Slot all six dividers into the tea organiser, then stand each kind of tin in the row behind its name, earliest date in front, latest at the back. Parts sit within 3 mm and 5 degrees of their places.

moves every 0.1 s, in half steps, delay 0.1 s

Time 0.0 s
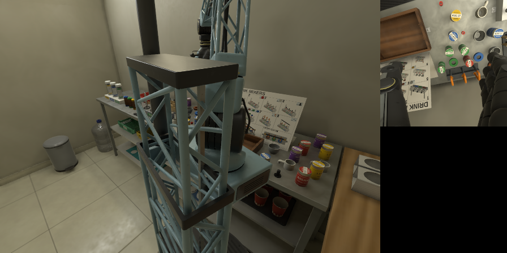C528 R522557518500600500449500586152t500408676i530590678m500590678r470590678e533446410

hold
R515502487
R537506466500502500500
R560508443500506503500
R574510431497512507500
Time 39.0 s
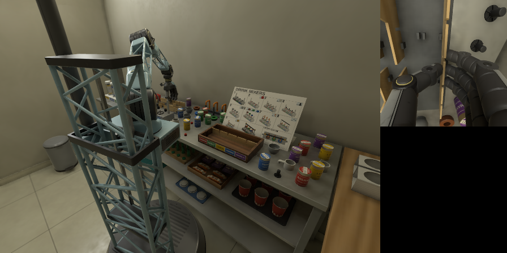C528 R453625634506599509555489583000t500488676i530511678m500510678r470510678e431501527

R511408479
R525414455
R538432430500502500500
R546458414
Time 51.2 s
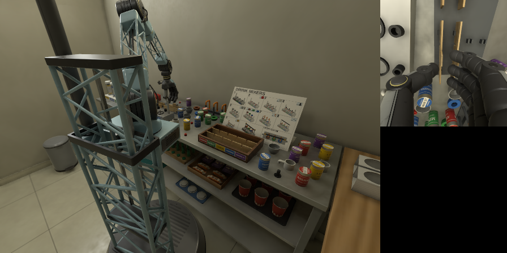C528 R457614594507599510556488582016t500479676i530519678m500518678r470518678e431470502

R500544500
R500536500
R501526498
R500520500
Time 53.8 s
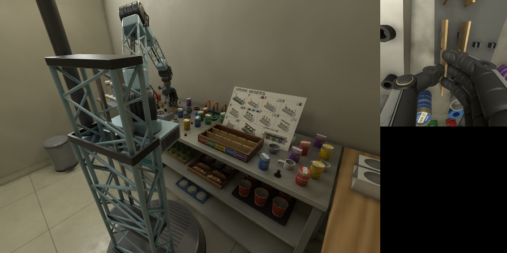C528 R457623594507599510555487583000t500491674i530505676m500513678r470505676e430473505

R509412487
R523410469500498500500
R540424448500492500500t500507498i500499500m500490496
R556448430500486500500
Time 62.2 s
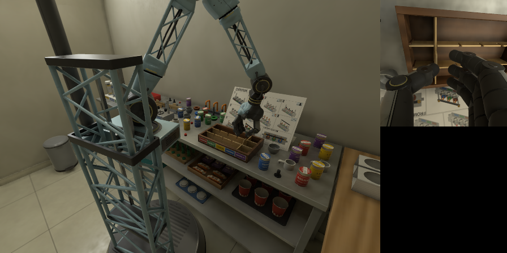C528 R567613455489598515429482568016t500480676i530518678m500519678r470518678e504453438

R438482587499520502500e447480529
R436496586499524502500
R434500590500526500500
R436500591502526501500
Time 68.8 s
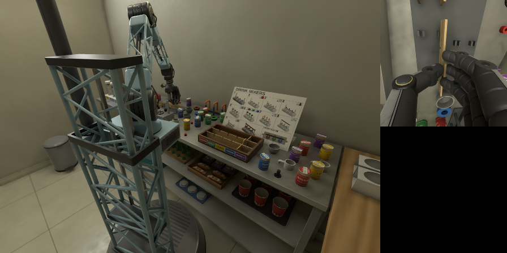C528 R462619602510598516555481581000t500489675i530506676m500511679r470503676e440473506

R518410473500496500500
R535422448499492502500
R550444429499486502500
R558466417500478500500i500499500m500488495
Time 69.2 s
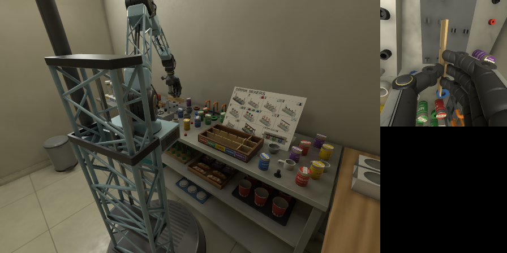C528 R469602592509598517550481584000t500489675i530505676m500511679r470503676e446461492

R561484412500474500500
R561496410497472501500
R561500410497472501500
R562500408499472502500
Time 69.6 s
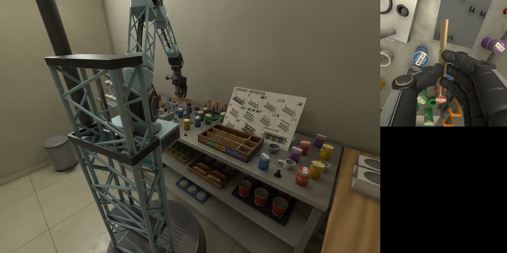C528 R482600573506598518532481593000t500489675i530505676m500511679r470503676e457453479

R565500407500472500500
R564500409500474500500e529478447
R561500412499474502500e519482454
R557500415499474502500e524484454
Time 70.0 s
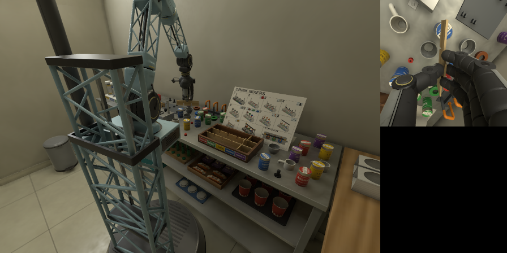C528 R495600554501598520512480597000t500489675i530505676m500511679r470503676e464448467

R561500415499474502500
R562500415500474500500
R559500415500474500500
R560500414497472501500
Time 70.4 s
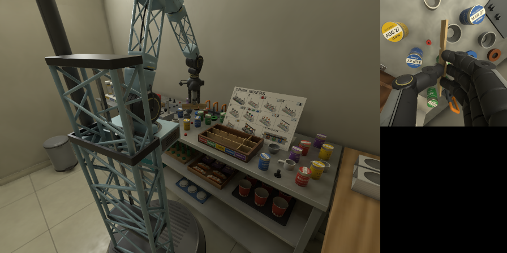C528 R508600535497598520494480598000t500489675i530505676m500511679r470503676e471445456

R563500411497472501500
R564500409500472500500
R562500408500472500500
R562500410497472501500m500487494
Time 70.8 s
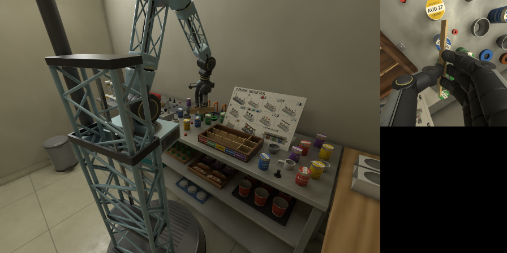C528 R521600516492598519473480594000t500489675i530505676m500511679r470503676e476444447

R563500411497472501500
R564500409500472500500
R564500409500472500500
R563500411497472501500
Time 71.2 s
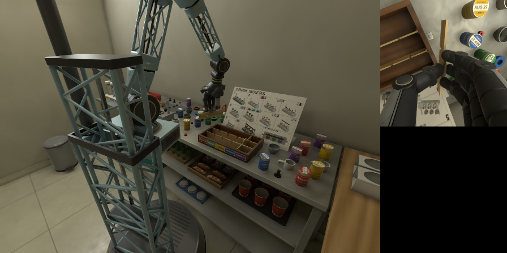C528 R535600496488598517455479587000t500489675i530505676m500511679r470503676e482444440

R563502411497472501500
R561502410498472499500
R562502408498472499500
R562504410497474501500
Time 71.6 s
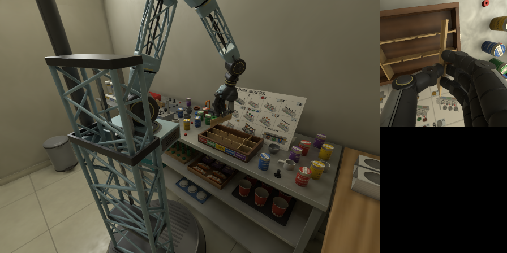C528 R548600477484598514437479575000t500489675i530505676m500511679r470503676e489446436

R562512413497476501500
R554528424500482500500
R542542439500488500500
R523550464
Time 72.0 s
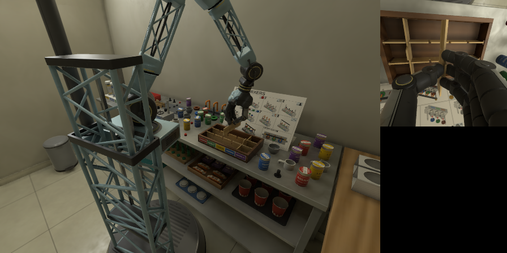C528 R560606460482598512428478566000t500489675i530505676m500511679r470503676e500450432

R509548487
R501528498
R500508500
hold
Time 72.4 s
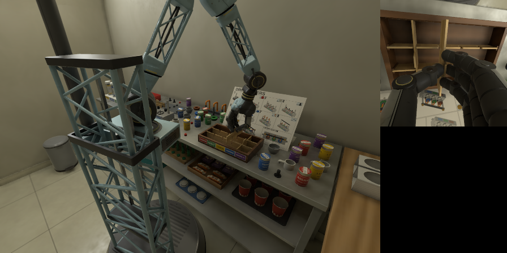C528 R561613458482598511427479565000t500489675i530505676m500511679r470503676e505453432

hold
R499504502500498500500
R499506502501496503500
R500508500
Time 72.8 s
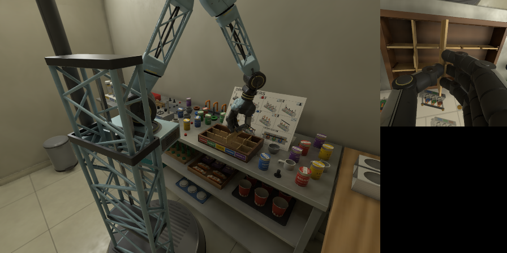C528 R561613459481598511427478564000t500489675i530505676m500511679r470503676e506453433

R500506500t500507497m500486494
R500506500
R501506503
R504506505
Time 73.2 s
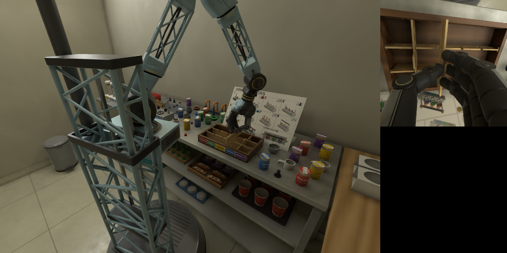C528 R561615459480597511426478564000t500489675i530505676m500511679r470503676e508454433

R504506505
R503506504
R503508504
R502508501
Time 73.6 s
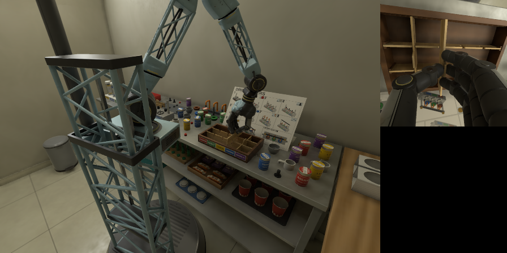C528 R562616459480597511426478564000t500489675i530505676m500511679r470502676e509455433

R500510500
hold
hold
hold
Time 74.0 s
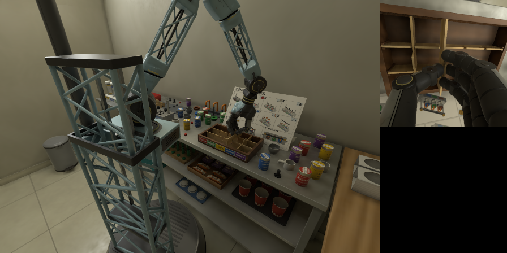C528 R562617459480597511426478564000t500489675i530505676m500511679r470502676e510456433

hold
R500506500501500498500
R498514499502502496500
R497520496505502494500t500506498
R496524495505500494500e508504493
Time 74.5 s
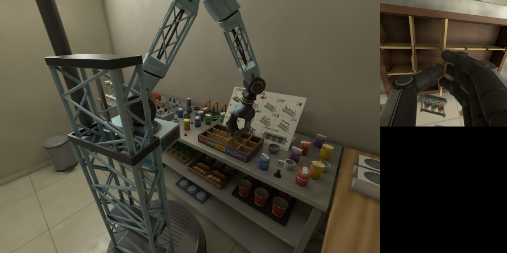C528 R561620459483598513427479564000t500489675i530505676m500511679r470502675e511456432

R497524496e513508500
R500522500503500499500e515510501
R500516500e513508500
R498512499e511506501
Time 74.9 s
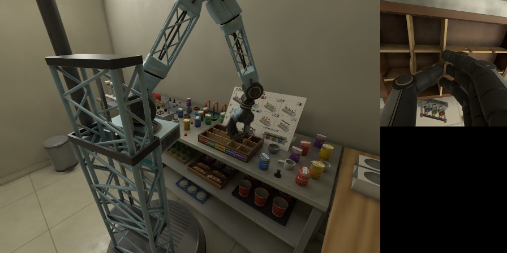C528 R561625459484598515426478564000t500489675i530505676m500511679r470502675e514458432

Re506504501
R500502500
hold
hold
Rt500503499m500493497
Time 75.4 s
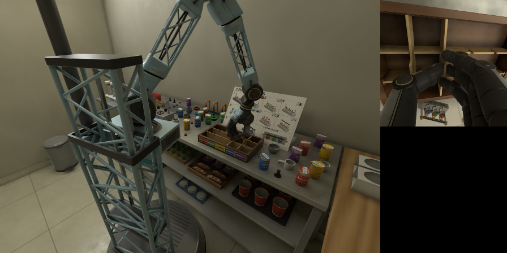C528 R561625459484598515426478564001t500488675i530505676m500512679r470502675e514458432

Rt500499500m500499500
Ri500501500m500501500r500501500
Rt500499500
Rt500499500i500502500m500501500r500502500
Ri500503500r500502500
Rt500495500i500507501m500505500r500506501
Rt500492500i500510502m500507499r500512502
Ri500509502m500505499r500512502
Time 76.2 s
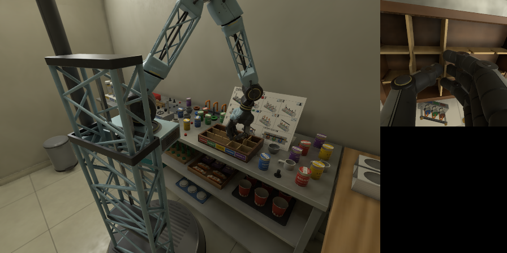C528 R561625459484598515426478564007t500485676i530509676m500515679r470506676e515458432

Rt500496500i500507501r500509501
Ri500504501r500505501
hold
R499484502
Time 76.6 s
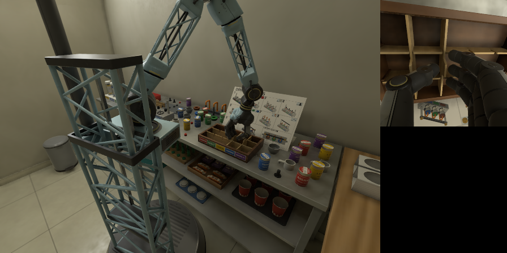C528 R561625459484598515426478564016t500480676i530518678m500519678r470517678e515458432

R498454504r500501500
R487436520
R471436548500496500500
R456454577499490502500
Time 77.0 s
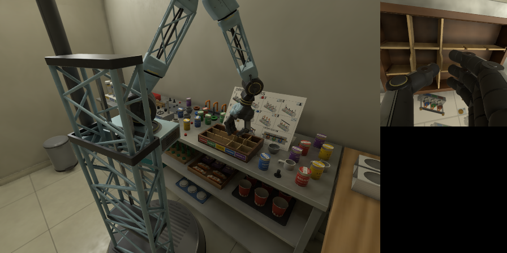C528 R559616462485598515426478564016t500480676i530518678m500519678r470518678e504452433

R448472588497484501500
R446488594498478499500
R445496595500476500500
R445500595502474501500
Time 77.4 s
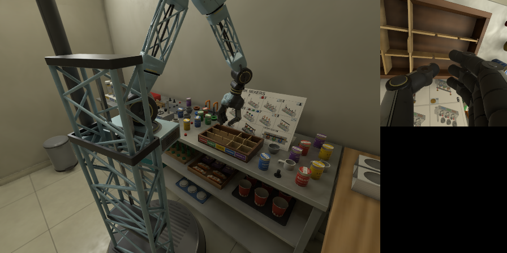C528 R548610481483598512418480553016t500480676i530518678m500519678r470518678e498450440

R445502595502474501500
R445500595500474500500
R445500595500474500500
R445500595500474500500
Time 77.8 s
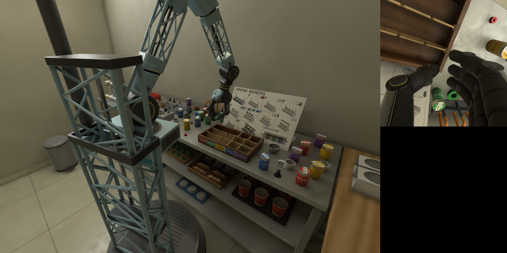C528 R536610501481598508409480537016t500480676i530518678m500519678r470518678e496451449

R444500593500474500500
R441500593502474501500
R441500593502474501500e491514549
R441500593500474500500
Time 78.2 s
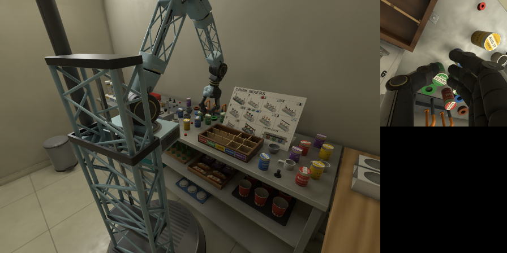C528 R524610521480598504404480518016t500480676i530518678m500519678r470518678e495454459

R439500593500474500500
R437500589502476501500
R438500587503476499500
R433500587501474498500
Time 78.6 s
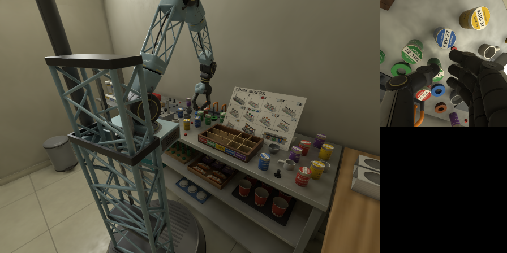C528 R511610541480598500402480500016t500480676i530518678m500519678r470518678e493458470

R430500588500474500500
R431500586502474501500
R432500584502474501500
R429500583500474500500e477526558
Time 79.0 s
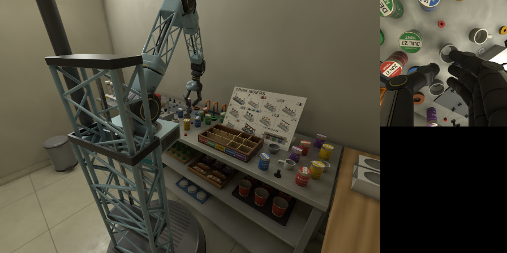C528 R496611559480598496404480480016t500480676i530518678m500519678r470518678e490463482

R426500584501474498500
R423500580501476498500
R424500578502476501500
R424500578502474501500
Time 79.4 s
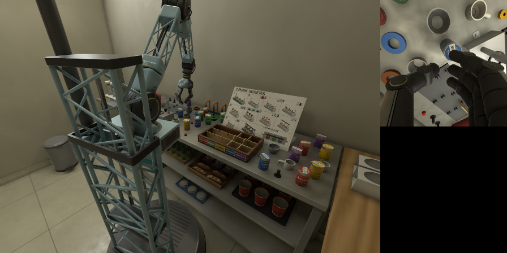C528 R480610577482598492409481462016t500480676i530518678m500519678r470518678e485470494

R423500577500474500500
R419500575501474498500
R420500574503474499500
R418500573502474501500
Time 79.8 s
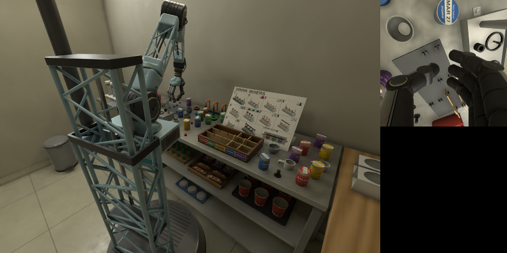C528 R463611594484598489419481445016t500480676i530518678m500519678r470518678e479479507

R418500573502474501500e457548554
R418502573503476499500
R418500573503476499500
R418500573500474500500
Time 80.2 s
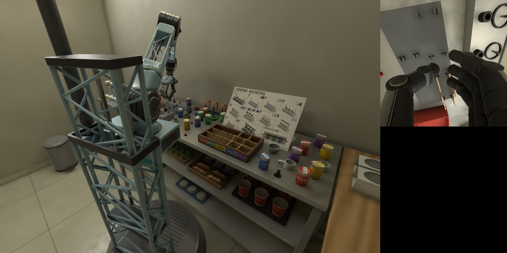C528 R445611609487598486430481431016t500480676i530518678m500519678r470518678e469490519

R418502573500474500500
R419502571503480499500
R427502564503486499500
R445510551502492501500
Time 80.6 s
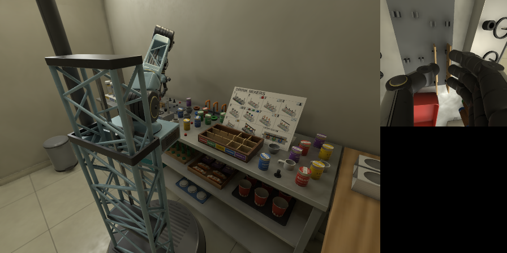C528 R428611625490598484443481420016t500480676i530518678m500519678r470518678e458506530

R463522533
R483520516
hold
hold
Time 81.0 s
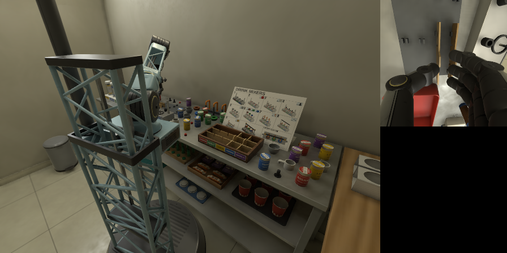C528 R421614631490598484445481419016t500480676i530518678m500519678r470518678e454513534

R502500501
R500500500
R500510500
R502528501
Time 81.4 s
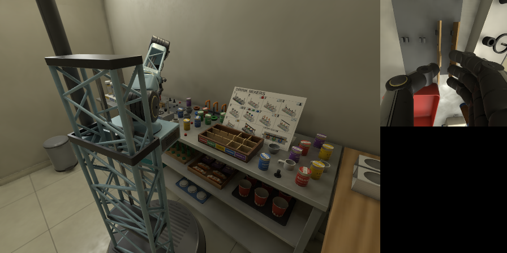C528 R421615631489598485445481419016t500480676i530518678m500519678r470518678e454513534

R502542501
R499540502
R500530500
R500524500501500498500
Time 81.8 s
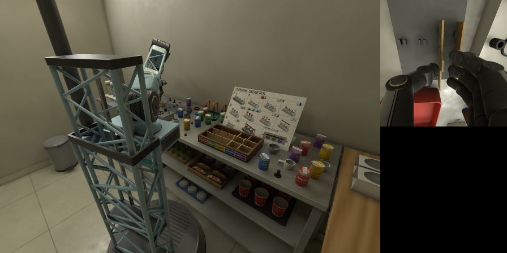C528 R421622631489598484445481419016t500480676i530518678m500519678r470518678e454517535

R503518499
hold
R500500500
hold
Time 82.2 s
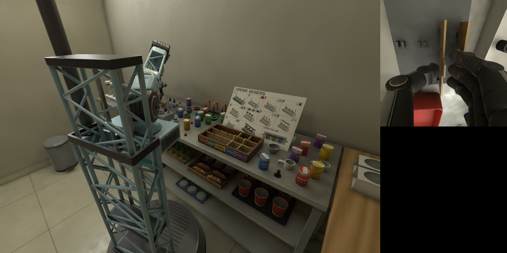C528 R421625631490598485445482419016t500480676i530518678m500519678r470518678e453518536

hold
hold
Rt500501500i500498500m500497500r500499500
Rt500504500i500495500m500494500r500496500
hold
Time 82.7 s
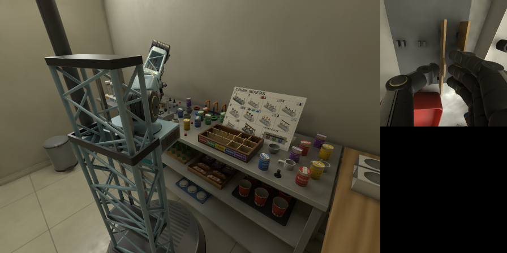C528 R421625631490598485445482419012t500481676i530516678m500517679r470517678e453518536

Rt500504500i500495500m500494499r500495500
Rt500504500i500495500m500494499r500495500
Rt500504500i500495500m500494500r500495500
Rt500504500i500495500r500495500
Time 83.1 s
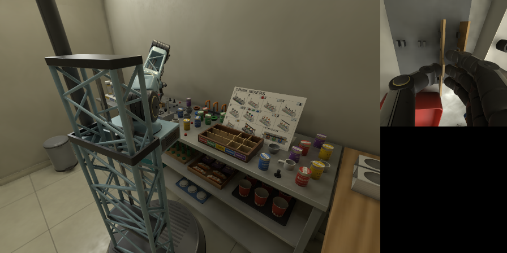C528 R421625631490598485445482419002t500485676i530510678m500510678r470511678e453518536

Rt500499500m500501500r500495500
Rt500503498i500499499m500497498r500499499
Rt500508496i500498498m500495497r500499498
Rt500511495i500496498m500493497r500498498
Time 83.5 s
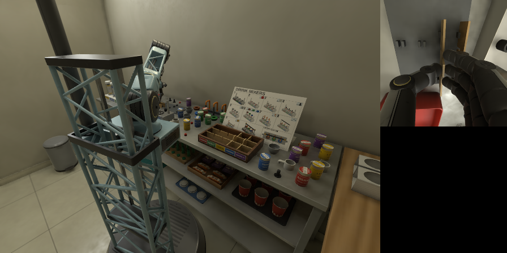C528 R421625631490598485445482419000t500486675i530507677m500510678r470508677e453518536

hold
Rt500508497i500498499m500492497
Rm500491497
Rr500499500
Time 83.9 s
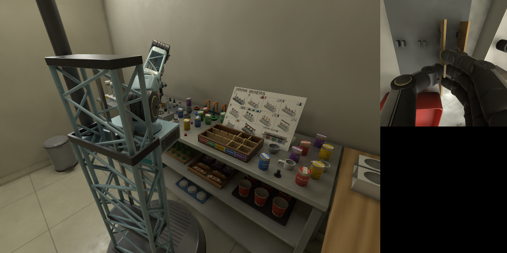C528 R421625631490598485445482419000t500489674i530504676m500511678r470506676e453518536

R501494498i500499500
R501474498m500490496
R501448498
R508422493
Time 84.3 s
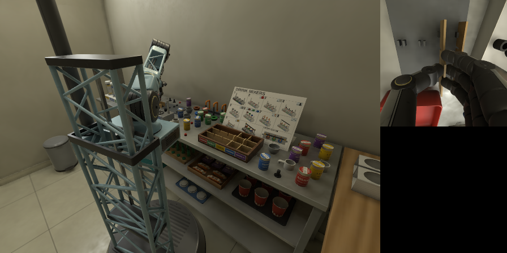C528 R421620631490598485445482419000t500489674i530504676m500511679r470505676e454515535

R517410484
R538416465500504500500
R558434449500510500500
R574458434499518502500
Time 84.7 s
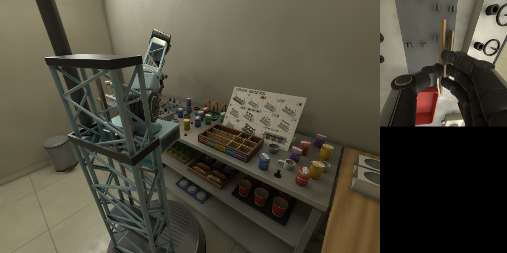C528 R429603624490598486442483420000t500489674i530504676m500511679r470505676e460499526

R579478428497524501500
R580492426498526499500e542428443
R580498426498528499500e536434442
R585498426498528499500
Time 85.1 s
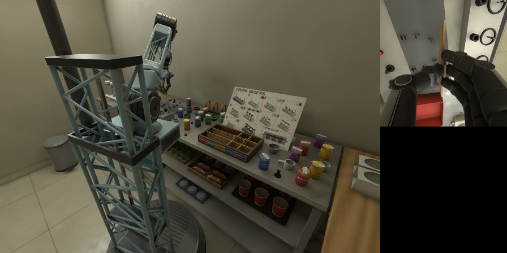C528 R446600609487598488428482433000t500489674i530504676m500511679r470505676e470483513

R585500426497528501500t500506498m500489496r500499500
R585498426497528501500
R581498425498528499500
R579498424498528499500
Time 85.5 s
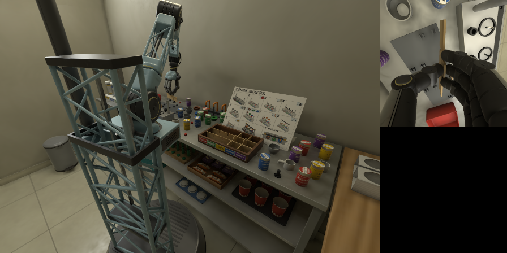C528 R464600593485598490415482450000t500489675i530503676m500511679r470505676e478472500

R578500423498528499500
R577500423497526501500
R577500420497526501500t500507497i500499500m500488495
R575500419500528500500e510466445
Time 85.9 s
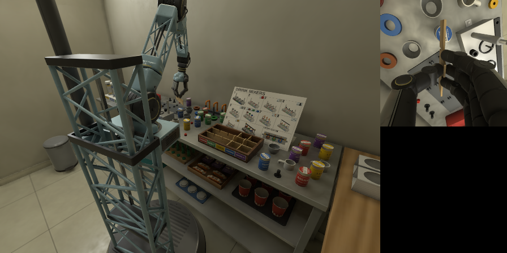C528 R480600576483598493407481468000t500489675i530503676m500511679r470504676e483464488

R571500417500528500500
R569498416498528499500
R570500415497528501500
R567500413497528501500
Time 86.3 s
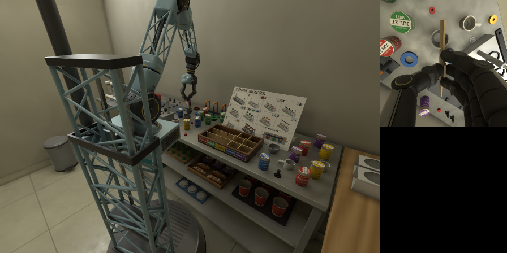C528 R495600558482598497402481489000t500489675i530503676m500511679r470504676e485457475

R566500410498526499500
R563500411498526499500
R562500408498528499500
R561500407498528499500
